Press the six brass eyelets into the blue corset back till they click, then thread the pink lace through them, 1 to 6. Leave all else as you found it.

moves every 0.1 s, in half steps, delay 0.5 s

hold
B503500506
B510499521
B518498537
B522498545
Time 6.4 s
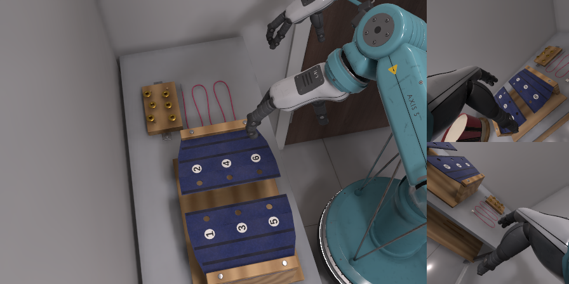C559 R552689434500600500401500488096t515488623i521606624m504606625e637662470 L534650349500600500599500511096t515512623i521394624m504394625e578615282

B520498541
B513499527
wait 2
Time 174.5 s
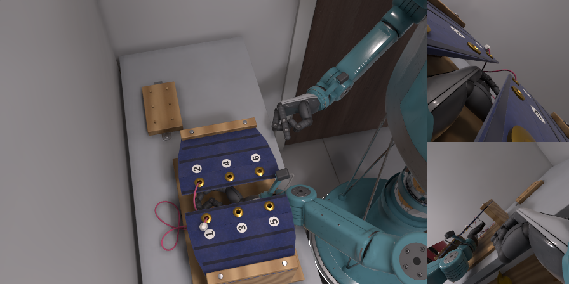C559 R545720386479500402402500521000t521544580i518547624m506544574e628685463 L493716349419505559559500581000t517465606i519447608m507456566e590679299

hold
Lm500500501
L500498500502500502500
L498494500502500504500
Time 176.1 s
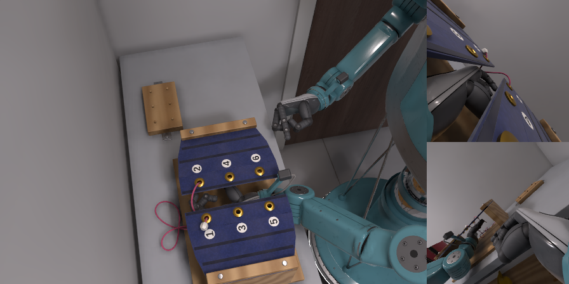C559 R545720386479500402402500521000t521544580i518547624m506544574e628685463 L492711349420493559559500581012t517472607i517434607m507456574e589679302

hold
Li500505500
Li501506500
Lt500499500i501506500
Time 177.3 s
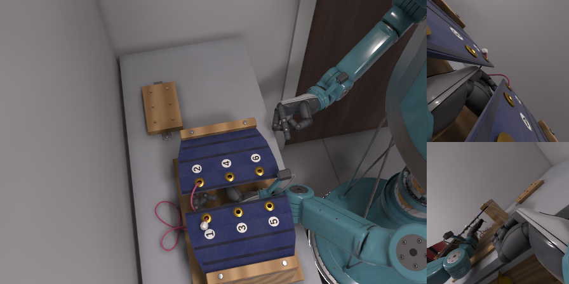C559 R545720386479500402402500521000t521544580i518547624m506544574e628685463 L492710350420492559559499581000t518465607i519446609m507456574e589679303

Lt501488493i502512492m500500497
Lt502483490i504516489
L502500500t502484490m500500497
L512502502498500498500t502485492m500500497e500500490
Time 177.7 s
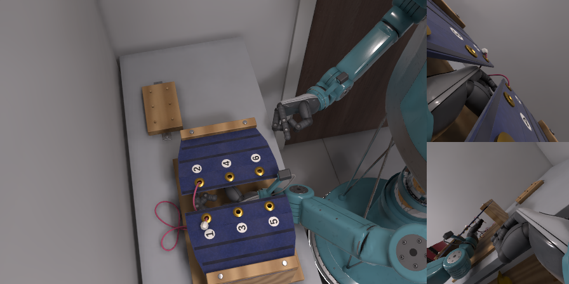C559 R545720386479500402402500521000t521544580i518547624m506544574e628685463 L492710350420492559559500581000t518463607i519449608m507456574e589679303

L524506503m500500497e507504482
L540508507496500496500m500500497e515510475
L554510510496500494500t502485491i503514490m500500497e525516469
L574508509m500500497e535518461
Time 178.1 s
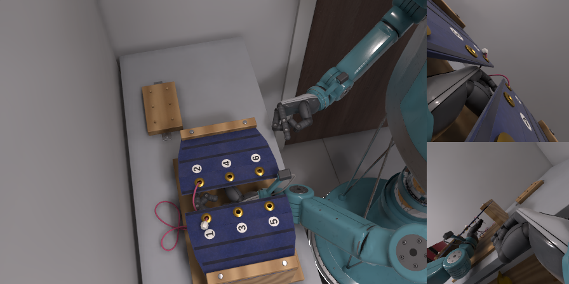C559 R545720386479500402402500521000t521544580i518547624m506544574e628685463 L492710350420492559559500581000t518460605i520452606m507456572e589679303

L590508505498500498500m500500497e542522456
L600506496500500500500m500500497e548522454
L604502490502500504500m500499498e550520456
L604500486504500506500m500499498e553516458
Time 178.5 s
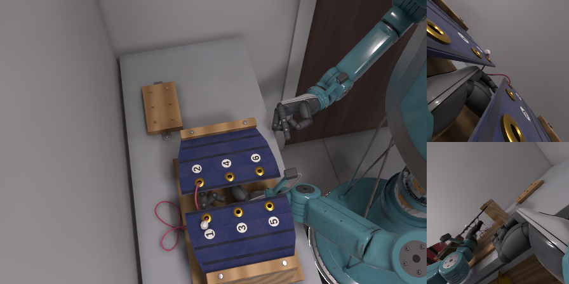C559 R545720386479500402402500521000t521544580i518547624m506544574e628685463 L498712351419495559559500581000t517460605i520452607m507456568e592681297

L604500486504500506500e553514464
L604496486504500508500e553512466
L600488486504500508500e549510468
L574460489506500510500e533502469
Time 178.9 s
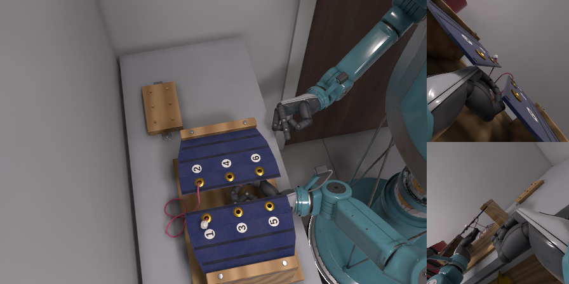C559 R545720386479500402402500521000t521544580i518547624m506544574e628685463 L517713351419497559559499581000t517460605i520452607m507456564e602685288

L542428497508500510500e515492471
L512406502506498510500e497488478
L492400504506496510500e486486487
L476404505504494506500e476488495
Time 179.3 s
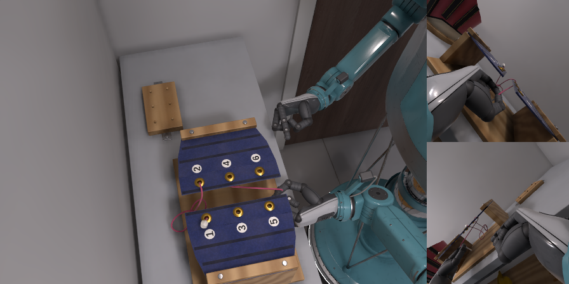C559 R545720386479500402402500521000t521544580i518547624m506544574e628685463 L539712348419492558559500581000t517460605i520452607m507455562e613688280

L468412505502492502500e472490503
L470428505500492502500
L478446503500494502500
L488470500
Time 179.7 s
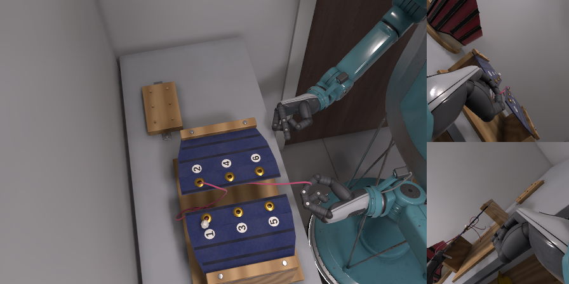C559 R546720386479500402402500521000t521544580i518547624m506544574e628685463 L547697347419485557558500582000t517460605i520452607m507455562e614686275

hold
hold
L500500500
hold
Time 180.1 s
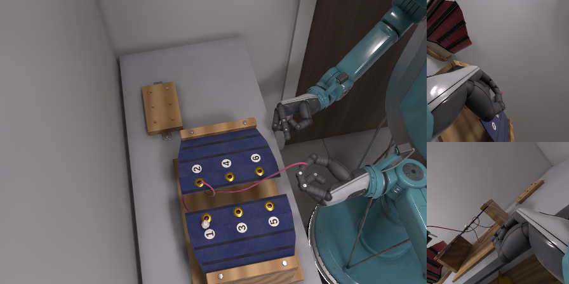C559 R545720386479500402402500521000t521544580i518547624m506544574e628685463 L541680347417483552553500585000t517460605i520452607m507455562e609684276

hold
hold
hold
hold
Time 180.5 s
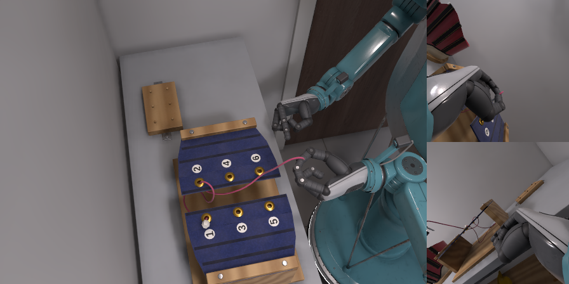C559 R545720386479500402402500521000t521544580i518547624m506544574e628685463 L540677347416483552553500585000t517460605i520452607m507455562e608684276

hold
hold
hold
hold
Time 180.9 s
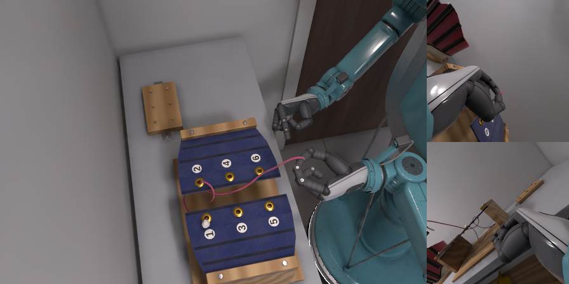C559 R545720386479500402402500521000t521544580i518547624m506544574e628685463 L540677347416483552553500585000t517460606i520452607m507455562e608684276

hold
hold
hold
L484462509500500502500
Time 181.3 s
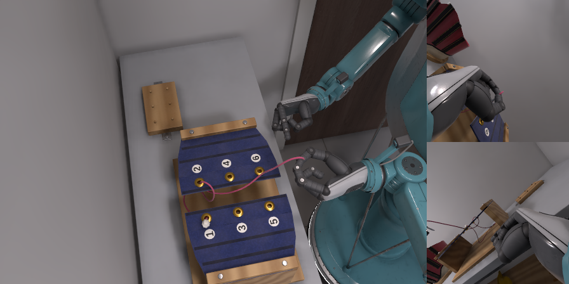C559 R545720386479500402402500521000t521544580i518547624m506544574e628685463 L540677347416483552553500585000t517460606i520452607m507455562e608684276

L467424517502502504500e460484511
L459402523504504504500e446476514
L457398524504506504500e447472516
L459396521504506506500e447472520
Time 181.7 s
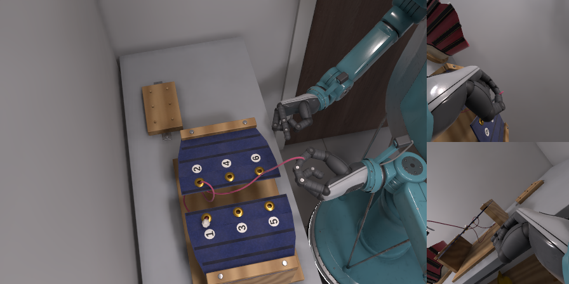C559 R545720386479500402402500521000t521544580i518547624m506544574e628685463 L540677347416483552553500585000t517460606i520452607m507455562e608684276

L459396521504506506500e445468522
L457398524504506506500e443464526
L457396524e445460528
L459398523502504504500e447456530
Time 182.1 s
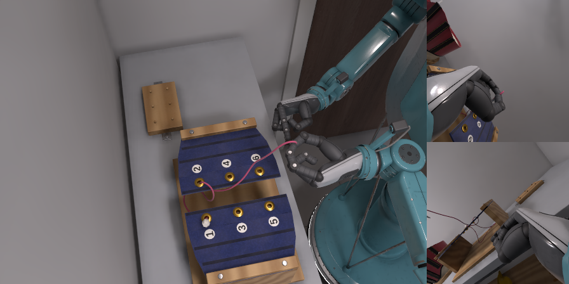C559 R545720386479500402402500521000t521544580i518547624m506544574e628685463 L533662351418480553554499584000t517460606i520452607m507455562e599680280

L459398521504506506500e447452530
L457398522504506506500e449448530
L457396522504504506500e453444532
L459396523504504506500e455442534
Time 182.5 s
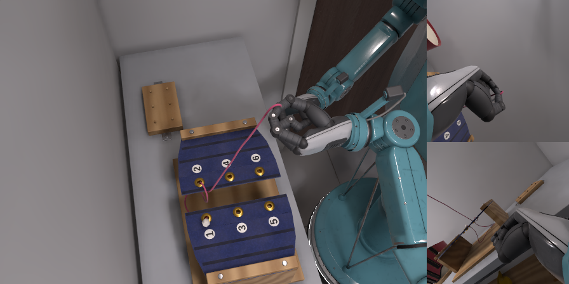C559 R545720386479500402402500521000t521544580i518547624m506544574e628685463 L524640356421475556558499582000t517460606i520452607m507455562e587673285

L459398523504506504500e459440533
L457398522504506504500e463438533
L457398522502504506500e465420525
L459398521502504506500e464394511
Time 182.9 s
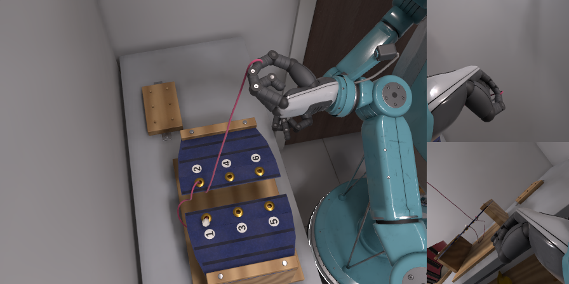C559 R545720386479500402402500521000t521544580i518547624m506544574e628685463 L516619361424471558561499580000t517460606i520452607m507455562e577662291

L457398522504504504500e470376503
L457398520504504504500e479398519
L457396522504504506500e488436544
L457398522504506506500e494466560
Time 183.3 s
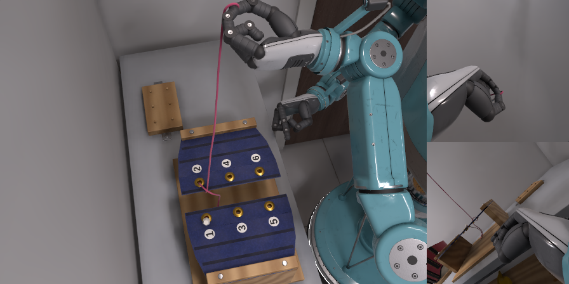C559 R545720386479500402402500521000t521544580i518547624m506544574e628685463 L508600365427467559563499577000t517460606i520452607m507455562e571652297

L459400521504506504500e498466566
L463412517502504504500e500458562
L469432515502502504500e504462548
L480488509500500500500e501488522
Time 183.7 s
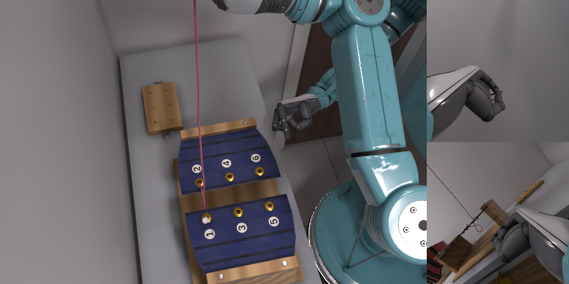C559 R546720386479500402402500521000t521544580i518547624m506544574e628685463 L498575371430462561566499575000t517460605i520452607m507455562e564628303

L490548502496498494500e500526492
L494590498492498490500e497544476
L496606500490498490500e499550468
L498612500490498490500e501548466
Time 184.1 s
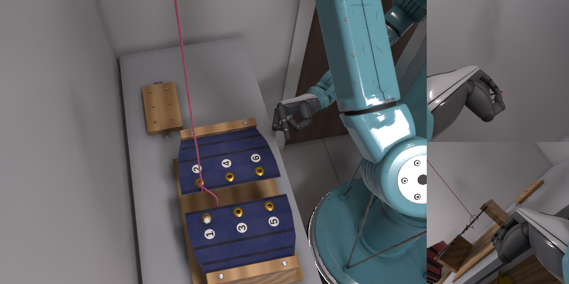C559 R546720386479500402402500521000t521544580i518547624m506544574e628685463 L491557375434459563569499573000t517460605i520452607m507455562e564622313

L498612502490498488500e503540468
L498610502490498488500e505534468
L498610502490498488500e505530470
L496610500490500488500e505524472
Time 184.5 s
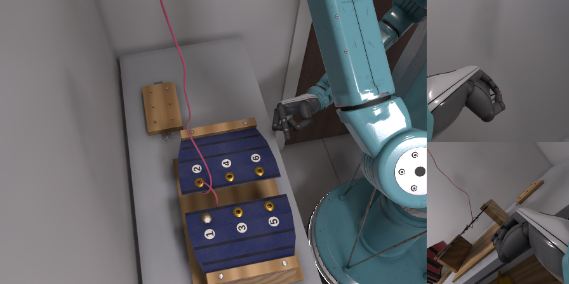C559 R545720386479500402402500521000t521544580i518547624m506544574e628685463 L488563376432463563568499573000t517460605i520451607m507455562e564624314

L496610500490498488500e505520476
L498610502490498488500e505516480
L498612502490498486500e506518486
L496610500490498486500e506520490
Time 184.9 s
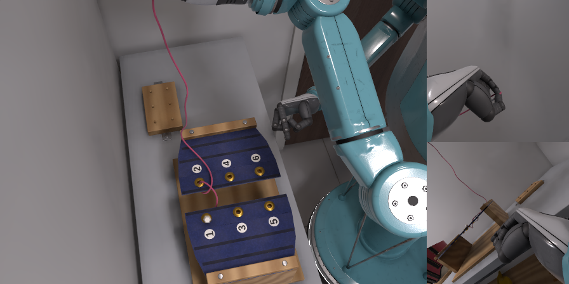C559 R546720386479500402402500521000t521544580i518547624m506544574e628685463 L488587376429473565567500574000t517460605i520451607m507455562e564633307

L496610502490498488500e508530496
L496612502490498488500e510538502
L498610502490498488500e512540504
L500610502490498488500e514540506
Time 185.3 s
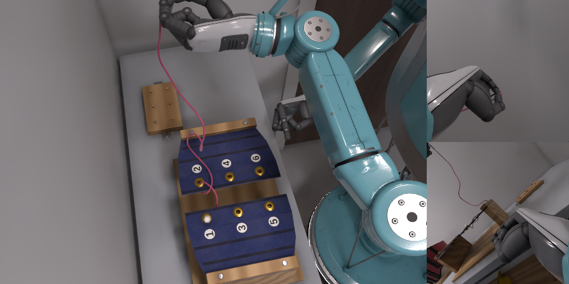C559 R545720386479500402402500521000t521544580i518547624m506544574e628685463 L487613377426484565566500575000t517460605i520451607m507455562e566639301

L500610498490500488500i503514489e518552507
L506608488490498486500e526558497
L515604473489498484500e531562485
L526590453487500484500e535556459
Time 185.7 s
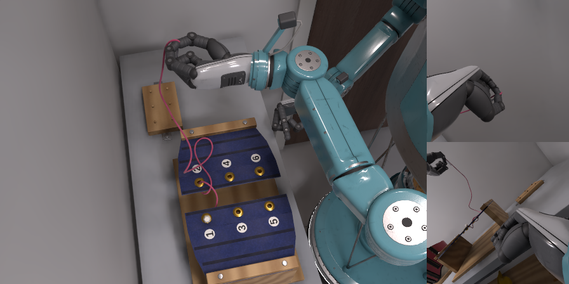C559 R545720386479500402402500521000t521544580i518547624m506544574e628685463 L486637377424495565565500576000t516460605i520452607m507455562e568646301

L536576435485502485500e534538433
L543558420485504485500e533516413
L549544414487504484500e535502405
L551536412487504484500e539496405
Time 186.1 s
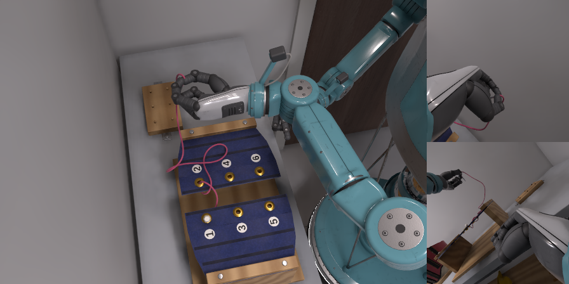C559 R545720386479500402402500521000t521544580i518547624m506544574e628685463 L487660376423507564564500577000t516460605i520452607m507455562e573657301

L547532416490504486500e539492413
L540526431492504488500e536488429
L528518447494502492500e528488449
L515510471
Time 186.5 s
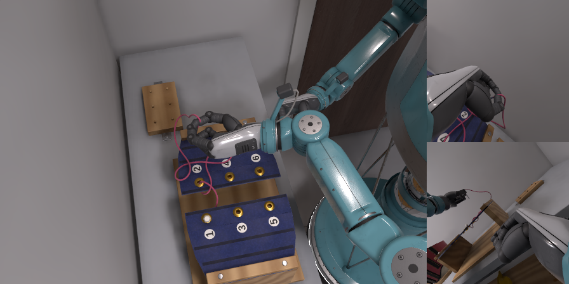C559 R545720386479500402402500521000t521544580i518547624m506544574e628685463 L495675361426522564565500576000t516460605i520452607m507455562e580662284

L506504492498500498500
hold
hold
hold
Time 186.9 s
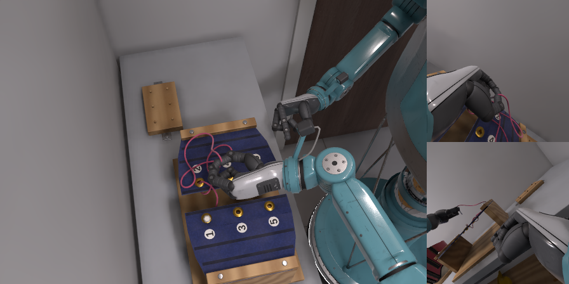C559 R545720386479500402402500521000t521544580i518547624m506544574e628685463 L503681347430532564567499574000t516460605i520452607m507455562e586661271

hold
hold
L504504494500488500500
L508508490500474500500
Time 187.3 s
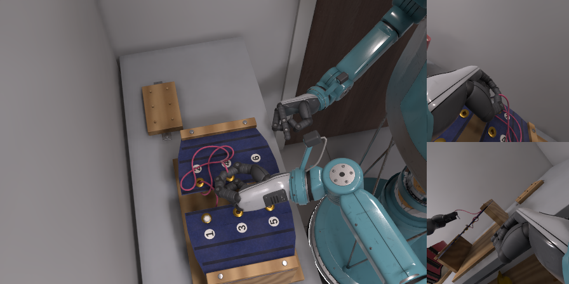C559 R545720386479500402402500521000t521544580i518547624m506544574e628685463 L506683343431535563567500574000t516460605i520452607m507455562e588660268

L512512488500466500500e503540538
L512512488500464502500e510550546
L512512486500464502500e514554550
L511512486500464500500e516552553
L512514488500464500500e516548557
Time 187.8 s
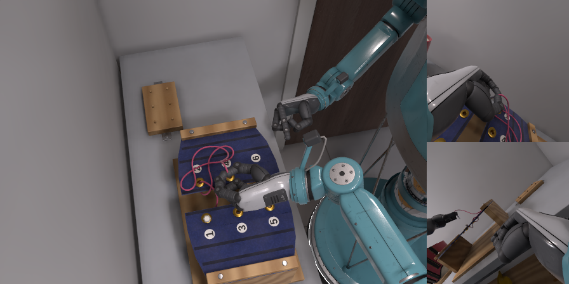C559 R545720386479500402402500521000t521544580i518547624m506544574e628685463 L506683342427535559563500578000t516460605i520452607m507455562e588662270

L512514488500462500500e516544561
L512512488500462500500e516538563
L510512488500464500500e516534563
L510512488500466500500e516528563
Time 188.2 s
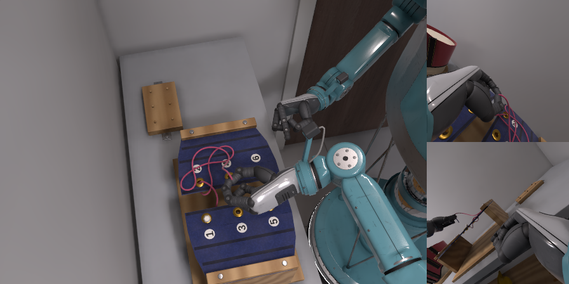C559 R545720386479500402402500521000t521544580i518547624m506544574e628685463 L508685339415534539542500591000t516460605i520452607m507455562e590673280

L508510490498468500500e514524560
L506508492498474502500e510516550
L506508494500480502500e507510538
L504504496500488500500e505504522
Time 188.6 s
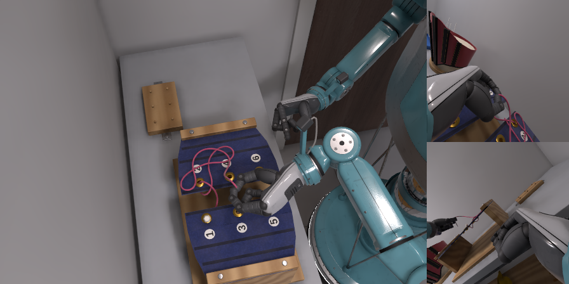C559 R545720386479500402402500521000t521544580i518547624m506544574e628685463 L510688335407534516516499599000t516460605i520452607m507455562e594681293

hold
hold
hold
L498502500506498506500
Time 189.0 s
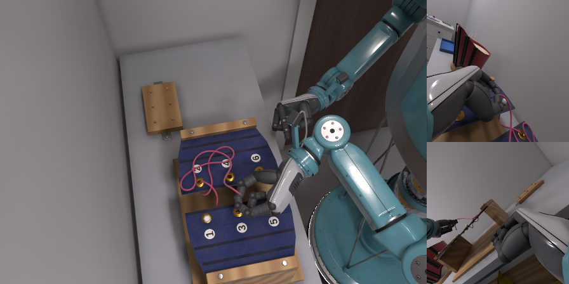C559 R545720386479500402402500521000t521544580i518547624m506544574e628685463 L511690332406534496496500600000t515460605i520452607m507455562e596685303

L498504502514496510500
L496506504518494513500
L496506504521494515500
L496506504521494515500
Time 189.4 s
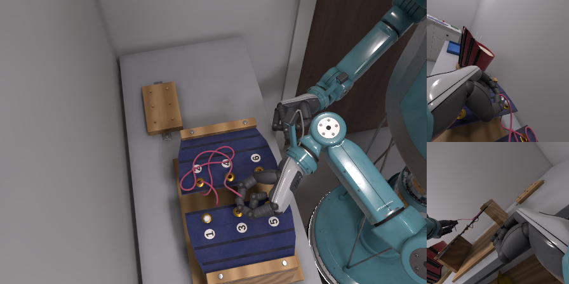C559 R545720386479500402402500521000t521544580i518547624m506544574e628685463 L512691332406534493492500600000t515460605i520452607m507455562e596685304

L498504504518496513500e496498502
L498504502514496511500e490492494
L498504500510496508500
L498508502506498504500
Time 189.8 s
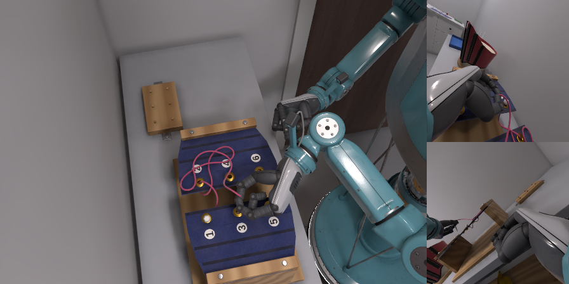C559 R545720386479500402402500521000t521544580i518547624m506544574e628685463 L511691332405530493490491599000t515460605i520452607m507455562e597686306

L500510502
L500508500
hold
hold
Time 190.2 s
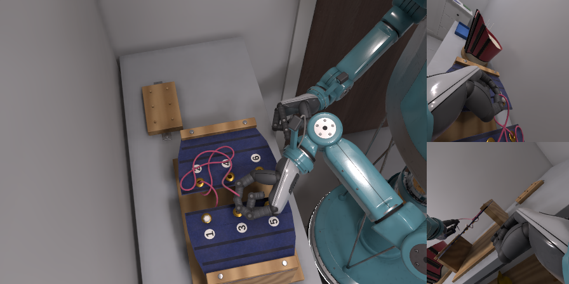C559 R545720386479500402402500521000t521544580i518547624m506544574e628685463 L510692333402520492488476596000t515460605i520452607m507455562e597685306

hold
hold
L498502502e490494494
Le486492492
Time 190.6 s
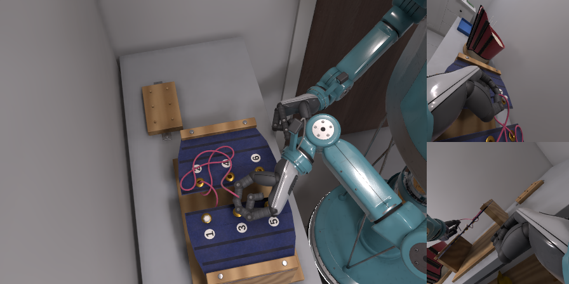C559 R545720386479500402402500521000t521544580i518547624m506544574e628685463 L510693333402519492487475596000t515460605i520452607m507455562e597686307

L498504500
L500508500
L500508500
L500508498
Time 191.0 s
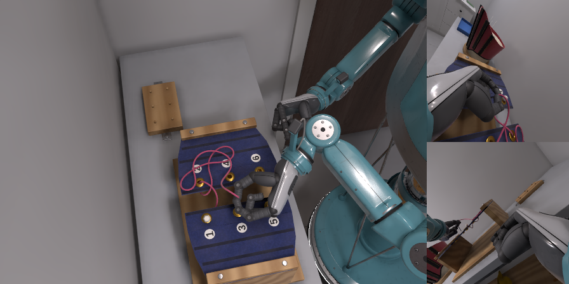C559 R546720386479500402402500521000t521544580i518547624m506544574e628685463 L510694333402519492488475596000t515460605i520452607m507455562e597685307

L500510498
L500510498500502500500
L502512498492510494500
L504514496482520489500
